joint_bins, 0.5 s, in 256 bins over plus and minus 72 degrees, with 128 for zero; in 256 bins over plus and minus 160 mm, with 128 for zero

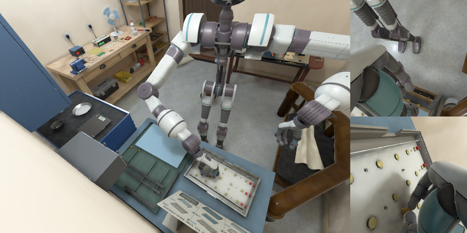R joints 64 27 -88 89 58 -29 -38, 669 101 19, 48 8 -87, -7 100 5, 0, tips 24 45 133, 27 70 135, 9 55 81. L joints 67 88 -75 124 91 -76 -107, 417 461 204, 39 24 -89, 67 58 45, 25, tips 22 -36 153, 30 -81 154, 6 -81 155. Torso joints 565. Base. Camera 1038 142 992, -59 -33 -74, -38 92 -10

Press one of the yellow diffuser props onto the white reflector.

127 127 127 125 129 130 126 0 129 133 126 129 123 126 128 129 127 128 128 128 128 128 128 128 53 128 128 128 128 128 128 128 128 128 128 128 128 128
